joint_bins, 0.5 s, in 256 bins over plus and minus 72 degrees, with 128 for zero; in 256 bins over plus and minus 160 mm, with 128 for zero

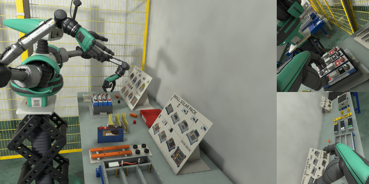R joints 70 120 -12 128 96 -84 144, 334 -402 570, 90 24 -36, 8 -91 -41, 96, tips 15 -12 123, 21 106 124, 4 106 125, -13 107 122, -28 104 102. L joints 103 33 -113 76 130 -106 -139, 432 186 166, -6 -2 -100, 100 2 -6, 26, tips 15 -27 124, 24 -67 125, 6 -67 125, -10 -40 66, -21 -39 59. Torso joints 322. Base. Camera 196 -1346 700, 27 90 -33, 96 -27 7

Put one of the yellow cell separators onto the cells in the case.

127 128 129 128 128 128 128 255 128 128 128 128 128 128 128 128 128 128 128 128 128 128 128 128 128 128 128 128 128 128 69 128 128 128 128 128 128 128 128 128 128 128 128 128 128 128 128 133 75 125
